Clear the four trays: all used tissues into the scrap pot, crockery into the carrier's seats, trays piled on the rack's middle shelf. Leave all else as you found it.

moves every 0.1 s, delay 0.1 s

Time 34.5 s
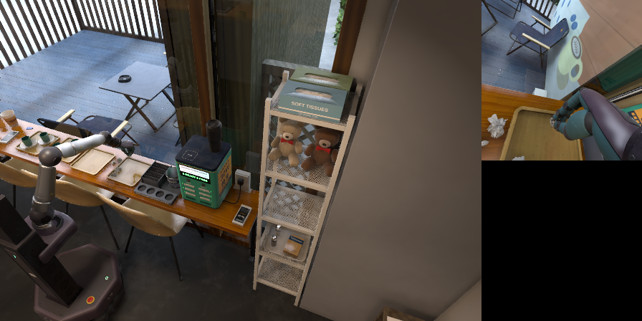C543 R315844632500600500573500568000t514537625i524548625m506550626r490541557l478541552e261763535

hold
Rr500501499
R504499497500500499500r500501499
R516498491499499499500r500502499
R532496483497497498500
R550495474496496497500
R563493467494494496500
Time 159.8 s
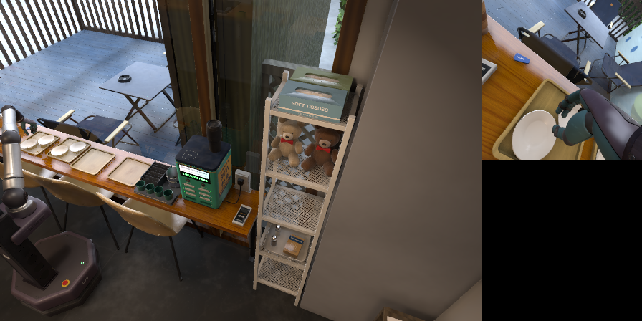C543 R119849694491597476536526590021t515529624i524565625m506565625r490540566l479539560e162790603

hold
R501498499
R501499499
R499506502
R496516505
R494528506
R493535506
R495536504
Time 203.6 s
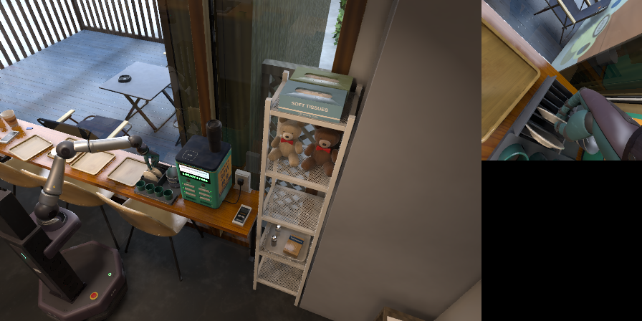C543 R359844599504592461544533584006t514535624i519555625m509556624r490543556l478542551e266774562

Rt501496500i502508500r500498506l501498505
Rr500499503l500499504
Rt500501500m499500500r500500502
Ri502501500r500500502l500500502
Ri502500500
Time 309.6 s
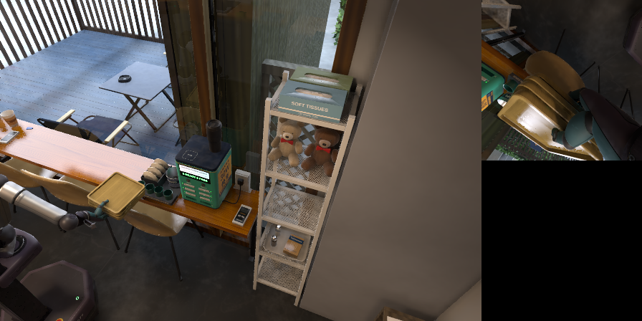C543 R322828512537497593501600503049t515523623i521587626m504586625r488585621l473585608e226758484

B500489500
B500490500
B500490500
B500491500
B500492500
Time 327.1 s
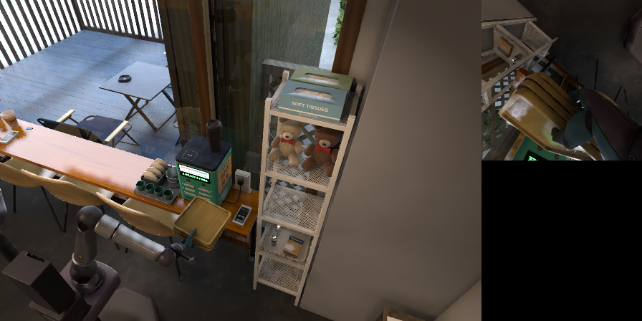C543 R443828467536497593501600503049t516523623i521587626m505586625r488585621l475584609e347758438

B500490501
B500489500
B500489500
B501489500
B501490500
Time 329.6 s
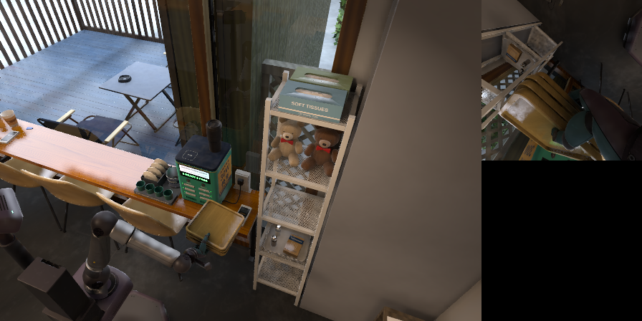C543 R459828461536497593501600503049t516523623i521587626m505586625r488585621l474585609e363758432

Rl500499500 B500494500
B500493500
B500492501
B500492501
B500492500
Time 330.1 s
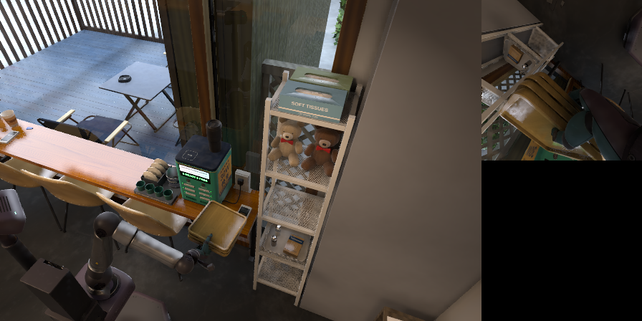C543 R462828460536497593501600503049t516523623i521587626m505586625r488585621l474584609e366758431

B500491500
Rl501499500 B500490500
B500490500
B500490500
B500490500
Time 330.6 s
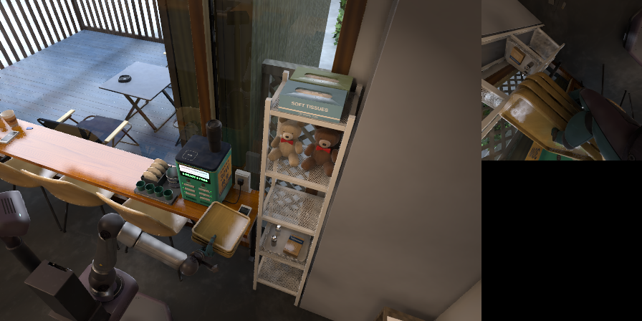C543 R467828458536497593501600503049t516523623i521587626m505586625r488585621l475584608e371758429

B500489500
B500489500
Rt499526493 B500489500
B500490500
B500490500
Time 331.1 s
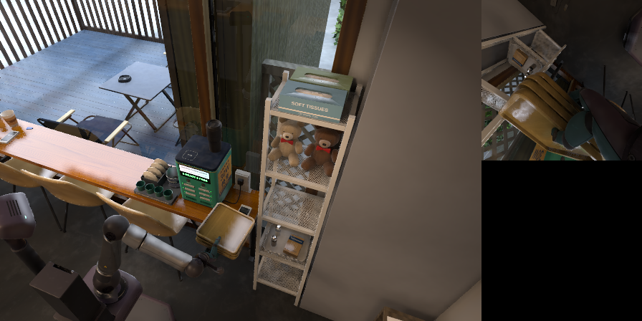C543 R473828456536497593501600503049t516523623i521587626m505586625r488585621l475584608e377758427

B500490500
B500490500
B501491500
Rl499500500 B501492500
B500492500
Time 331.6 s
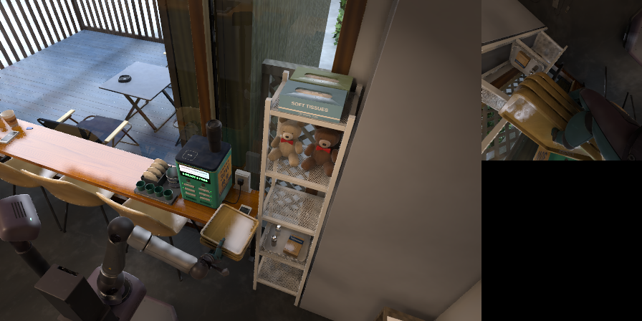C543 R478828454536497593501600503049t516523623i521587626m505586625r488585621l475584608e382758425

Rl500499500 B499493500
Rl500499500 B500494500
B500494500
Rl500501500 B500495501
B500496501
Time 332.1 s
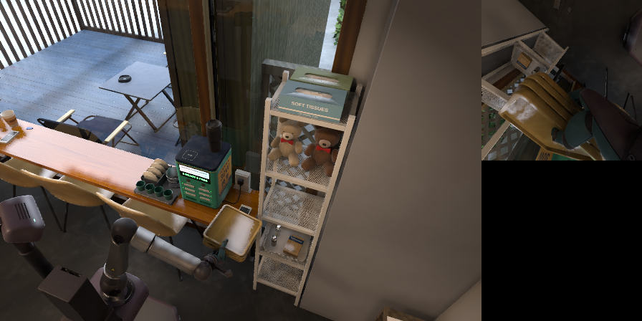C543 R481828453536497593501600503049t516523623i521587626m505586625r488585621l474584608e385758424

Rl500499500 B500497500
Rl498495501
hold
Rm500476493l499498501 B500499500
Rl500499500
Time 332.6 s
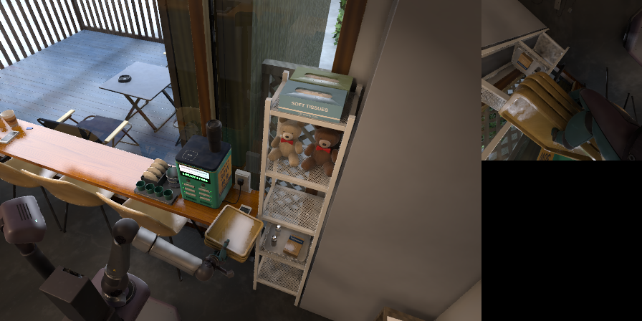C543 R482828453536497593501600503049t516523623i521587626m505586625r488585621l473583609e386758424

Rl501498500 B500498500
B500497500
Rl501499500 B500496500
B500496500
B500495500
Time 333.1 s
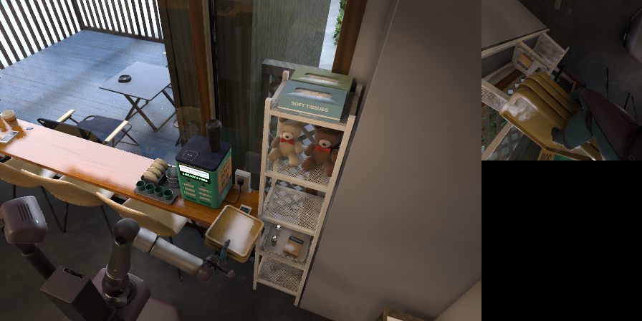C543 R483828452536497593501600503049t516523623i521587626m504586625r488585621l473583609e387758423

B500494500
Rt498526493 B500492500
Rl501499500 B500492500
B500492500
B500491500
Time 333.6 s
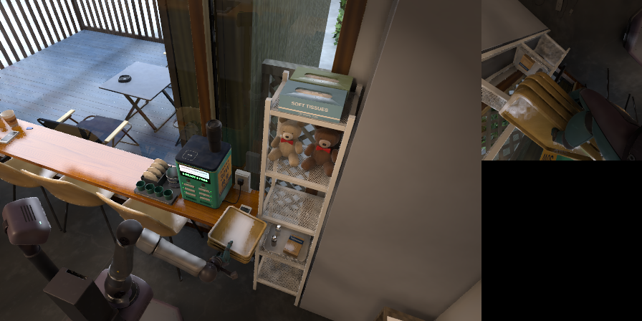C543 R487828451536497593501600503049t516523623i521587626m504586625r488585621l474584609e391758422

B500490500
B500490500
B500490500
B500490500
Rl501498500 B500490500
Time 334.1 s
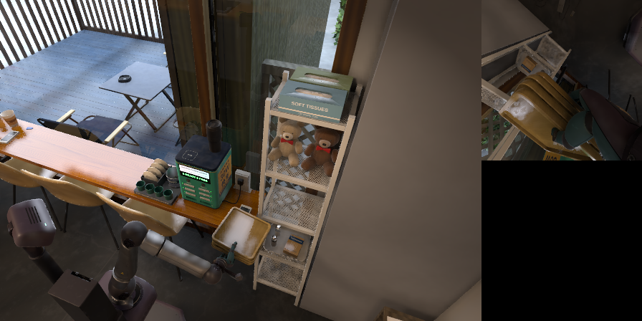C543 R492828449536497593501600503049t516523623i521587626m504586625r488585621l474584608e396758420

B500489500
B500489501
Rl501499500 B500489501
B500490500
B500490500
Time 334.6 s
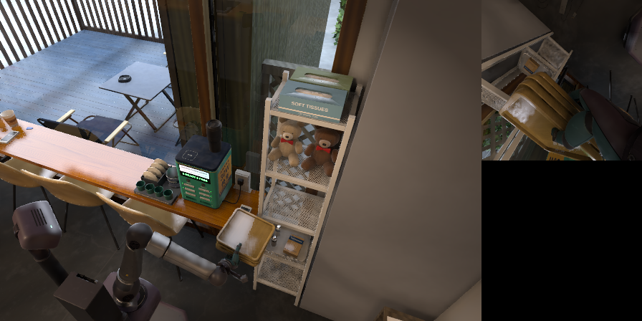C543 R497828447536497593501600503049t516523623i521587626m504586625r488585621l475584608e402758418

B500491500
B500491500
Rr500494499 B500491500
Rm501476493 B500491500
B500492500
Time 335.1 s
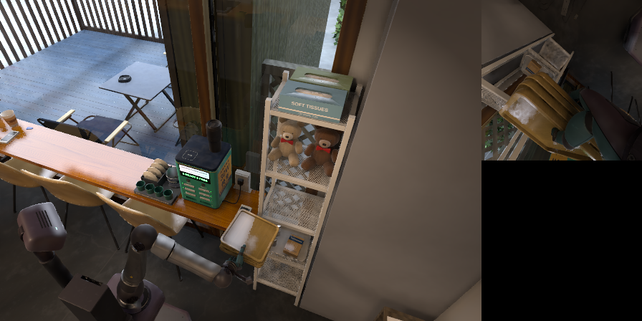C543 R502828445536497593501600503049t516523623i521587626m504586625r488585621l475584608e406758416

B500494500
B500494500
B500495500
B500496500
B500497500
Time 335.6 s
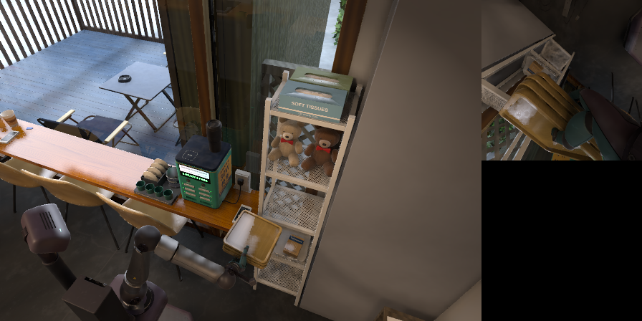C543 R505828444536497593501600503049t516523623i521587626m504586625r488585621l475584608e409758415

B500497500
hold
hold
Rt498525493 B500499500
B500497500
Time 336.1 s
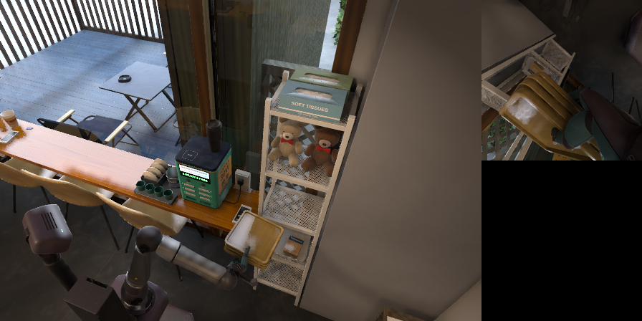C543 R506828444536497593501600503049t516523623i521587626m504586625r488585621l475584608e410758415

Rl500499501 B500495500
B501493500
Rl500498501 B501491500
Rl500499500 B500489500
B499488500
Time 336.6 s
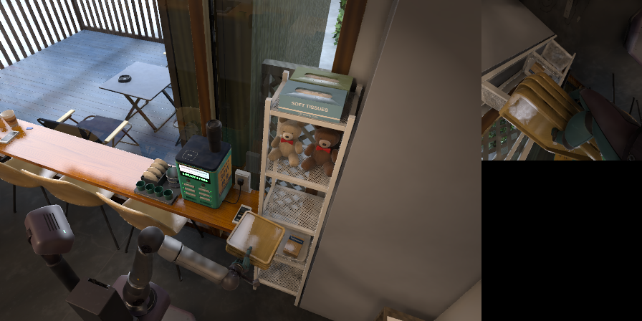C543 R510828443536497593501600503049t516523623i521587626m504586625r488585621l475584609e414758413

B500487500
B500486500
B500484501
B500484501
B500483500
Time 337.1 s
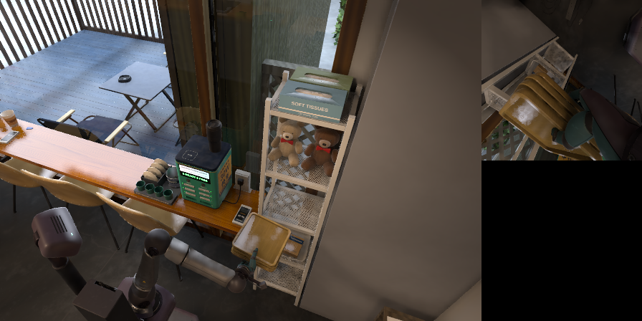C543 R517828440535497593501600503049t516523623i521587626m504586625r488585621l475584609e421758410

B500483500
B500484500
B500484500
B500485500
B500486500
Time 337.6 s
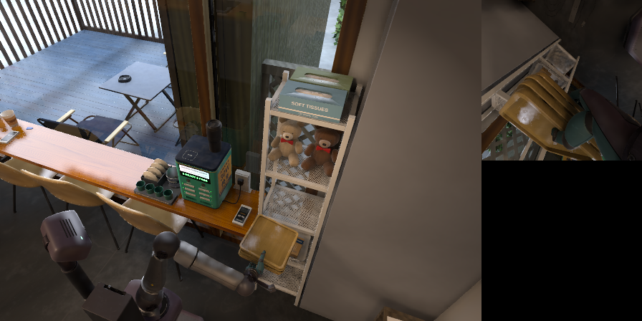C543 R525828437535497593501600503049t516523623i521587626m504586625r488585621l475584609e430758407

B500487500
B500488500
B500489500
B500491500
Ri500479499 B500493500
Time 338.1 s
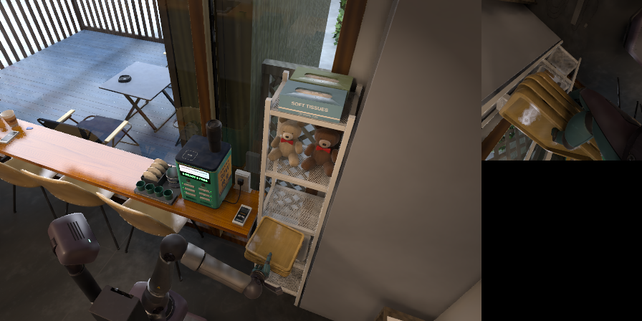C543 R532828434535497593501600503049t516523623i521587626m504586625r488585621l475584609e436758405

B500496500
B500498500
hold
hold
R499499499500500500500
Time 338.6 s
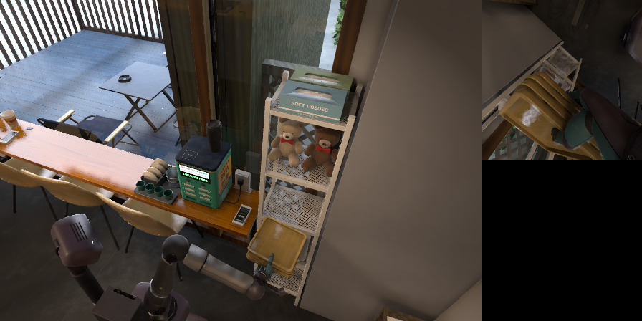C543 R533828434535497593501600503049t516523623i521587626m504586625r488585621l475584609e437758405

hold
hold
hold
hold
hold
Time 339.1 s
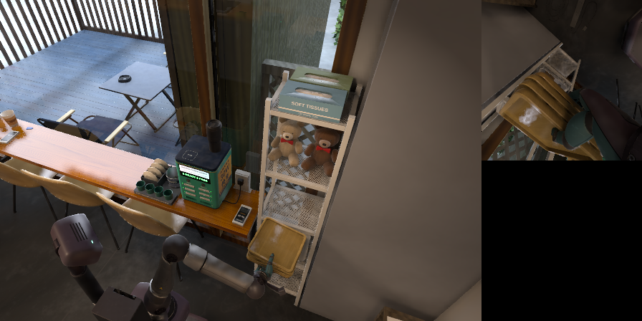C543 R533829434536499593500600501049t515523623i521588626m504586625r488585621l474584608e437758405

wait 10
Rl500499500
Rl501500500
Rl500499500
Rl500499500
Ri500480499l499500500
hold
Rl500499500
Rl500499500
hold
hold
hold
hold
hold
Rt498526493
hold
hold
hold
Rl501500500
hold
Rm501476494
hold
Rl500499500
hold
Rl499499500
hold
hold
Rl500500501
Rl500501500
Rl500499500
Rl500501500
Rl498496501
Rm501477494r500494500
Rm501476494l499498501
Rl500498500
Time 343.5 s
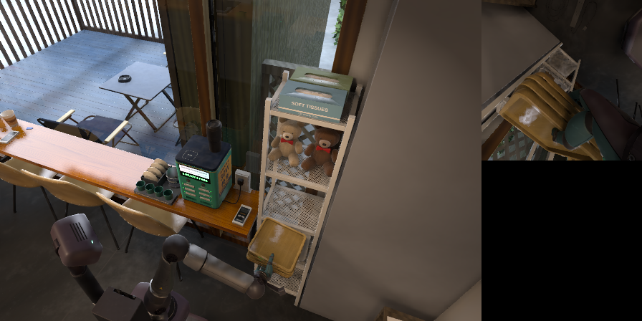C543 R533829434536499593500600501049t515523623i521588626m505586625r488585621l473583609e437758405

Rl500499500
hold
Rl500498500
Rl501498500
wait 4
Rt499526493
hold
hold
Rl501498500
hold
Ri499480499
hold
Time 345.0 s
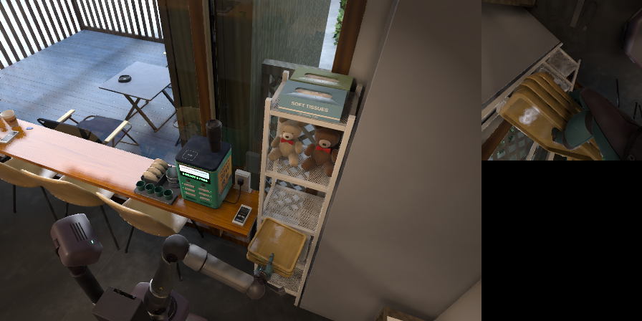C543 R533829434536499593500600501049t515523623i520588626m505586625r488585621l474584609e437758405

hold
Rm500476493
hold
hold
Rl501499500
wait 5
R504497506503498498500
R510497514504497496500
R518496524506495495500
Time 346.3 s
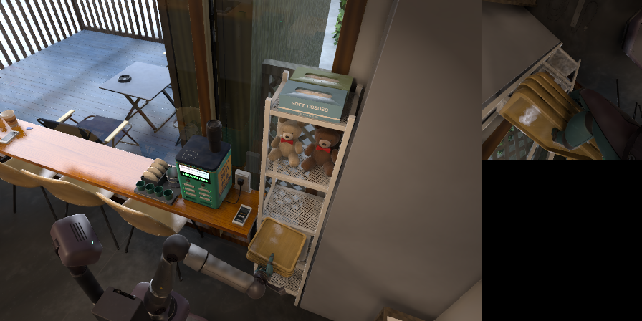C543 R534828435534498594501600501049t515523623i520588626m504586625r488585621l475584608e438759405

R523496531506493494500i501479499
R525496536506493494500
R524497539506494495500
R522497542505496496500
R520498543l500499501
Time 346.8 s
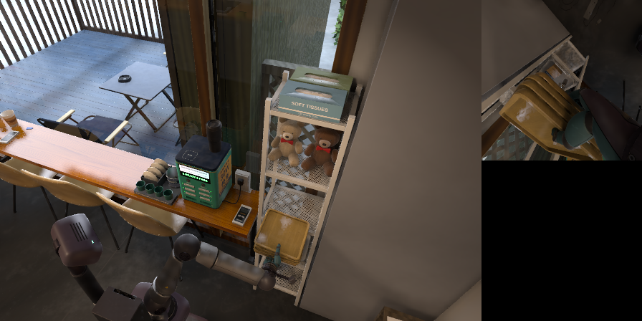C543 R544828449526492596506600506049t515523623i521588626m504586625r488585621l475584608e448764410

R518498544
R517498544l500498501
R517498545l500499500
R516498544
R516499542
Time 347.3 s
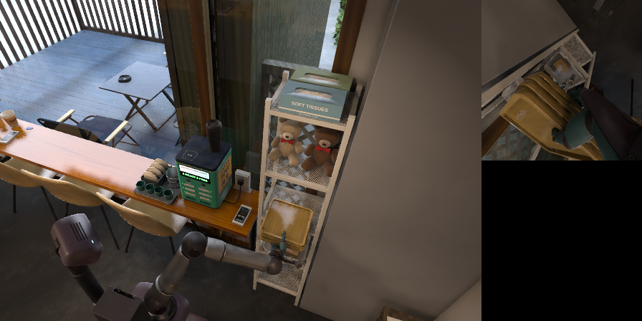C543 R552828467525492596507600507049t515523623i521588626m504586625r488585621l474584609e453768416

R514499539502500499500
R512500533
R510501527501500499500
R507503520501500500500t499525493
R505504515501500500500e506509511
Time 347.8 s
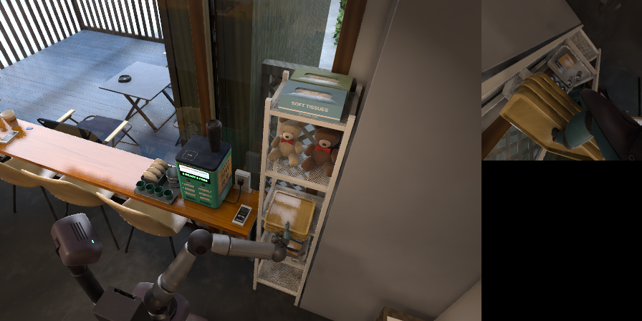C543 R557830480525493597507600506049t515523623i521588626m504586625r488585621l474584609e457773421

R502506509501500500500i500479499
R501507505500500500500
Ri500480499
R499503500t500520496i500485500m501484497r501495500
Rt501507499i500496500m500494499r500498500l500499500
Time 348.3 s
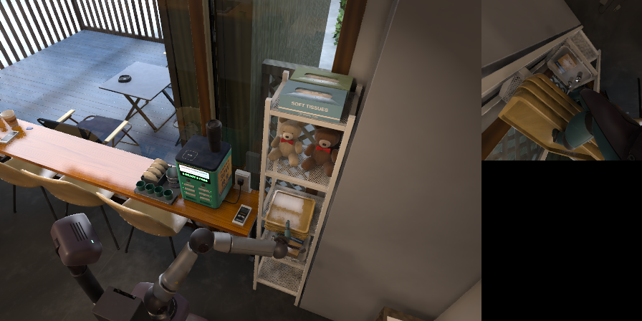C543 R558832482525495597506600503049t514522623i521586626m504585625r488585621l475585609e458775424

Rt501500500i500502500m500501500r500501500l500501500
R499501500t501498500i500504500m500503500r500503500l500503500
R499501499502500500500t500497500i500505500m500505500r500505500
R499501499t500476501i500513499m500516500r500513500l499511497
R499501499t501471500i500512499m500516501r500514500l499512496
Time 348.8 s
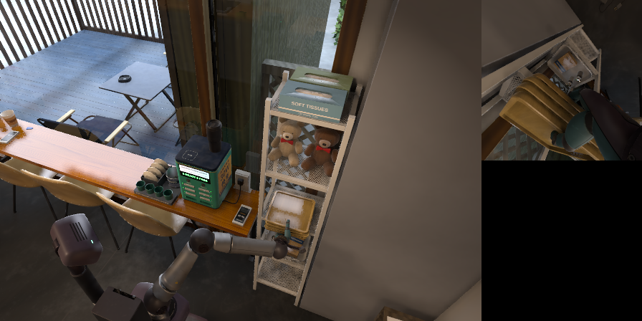C543 R558833483525494597506600505069t514511625i521595626m504594625r488593621l474590608e458775424

Rt501473497m500507500r500509500l499509497
Rt500492499i500501500l499503499
Rt500502501i500498501l499502499
Rl499502499
Ri500499500
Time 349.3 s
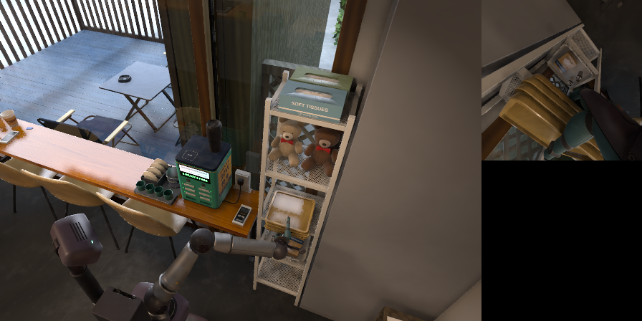C543 R558833483525493597506600505095t515491624i521601626m504601625r488601621l473600604e459775423

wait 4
R499498499
hold
hold
R496498491t500496499i500505499m500505501r500505500l499503498
R494498481
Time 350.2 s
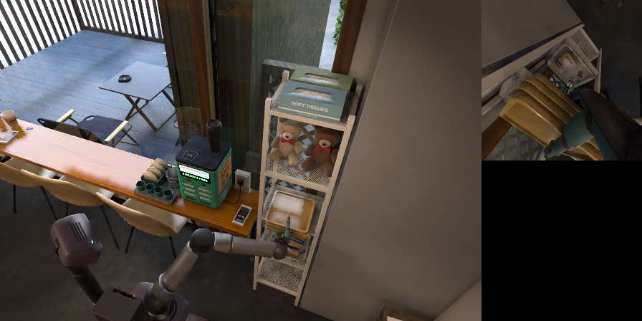C543 R558833482525493597506600505096t515491624i521602625m504603625r488603621l472602604e458775423

R491498469m500504500
R489498462499501500500l500500501
R487492466496503502500l501499501
R486485474491505505500l501500500
R486476488486508508500l500501499
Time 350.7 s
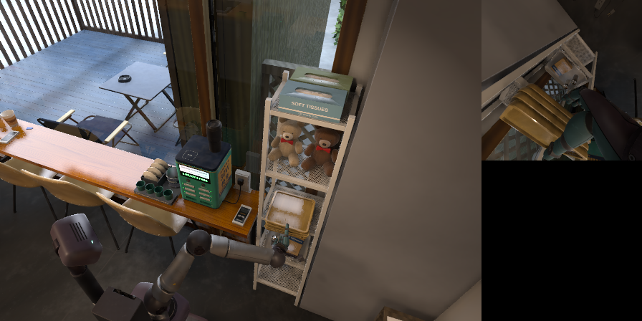C543 R554831470528497596504600502096t515488623i521605624m504607625r488606621l473603603e454770419

R488472500483510510500
R493475509485509508500
R498483515490507505500
R503490518
R506496521
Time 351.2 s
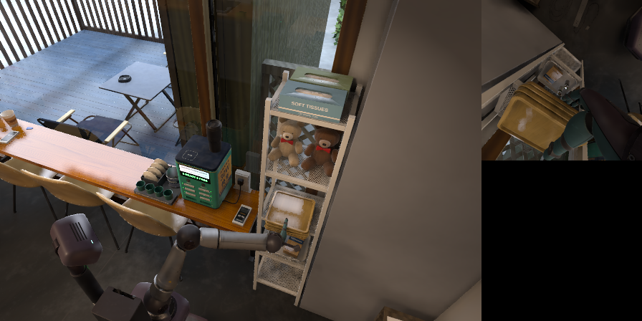C543 R552824473537517591494599484096t515488623i521606624m504607625r488606621l473601604e446767423

R509498523
R509498526
R510499528m500497501
R509499527m500497501
R509499526m500496501
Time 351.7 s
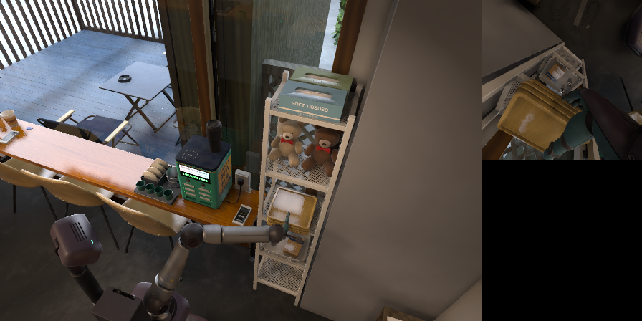C543 R556824482537518591493598483096t515488623i521606624m504609625r488606621l473601604e450771427

R509499525
R508499522m500496501
R507499518m501495501
R504499512
R503499508
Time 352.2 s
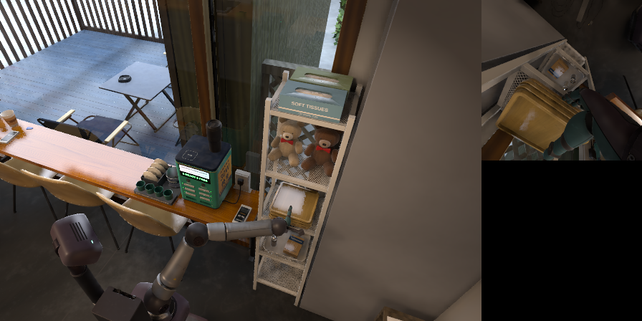C543 R559824490537518591493598483096t515488623i521606624m504608625r488606621l473601604e453775431

Rm500495501
R500498502
Rm500495501
hold
Rm500494501
hold
R499498499
R497498494
R494496487m500494501
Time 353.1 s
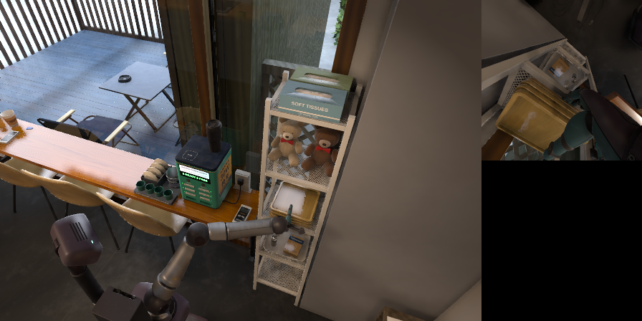C543 R559824491537518591493598483096t515488623i521606624m504607625r488606621l473601604e453776431

R488494475
R483493464m500501500e482482487
R476489452m500504499
R469486444m500504499
R465483438
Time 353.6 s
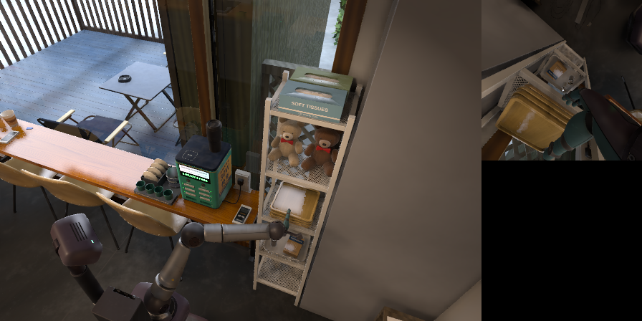C543 R554821479537517591494599484096t515488623i521606624m504604625r488606621l473601604e446768425

R464483439m500501500
R473487454m500501500
R484493473
R493497489
hold
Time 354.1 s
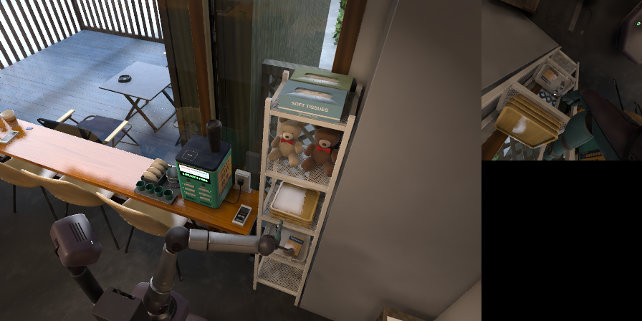C543 R543816461537517591494599484096t515488623i521606624m504606625r488606621l473602604e436760416

hold
hold
hold
hold
hold
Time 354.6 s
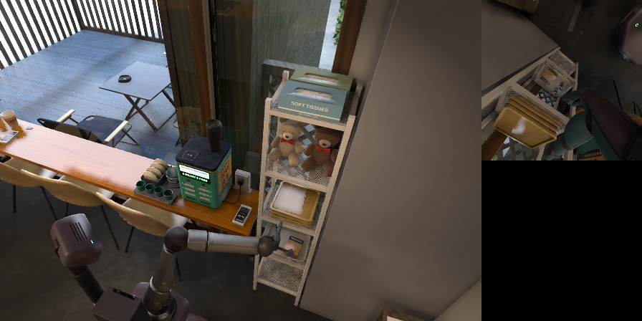C543 R543816461537517591493599484096t515488623i521606624m504606625r488606621l473602604e436760416

hold
hold
hold
hold
hold
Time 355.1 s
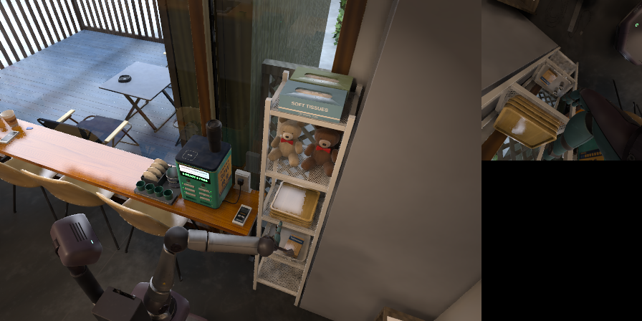C543 R543816461537517591493599484096t515488623i521606624m504606625r488606621l473602604e436760416

done
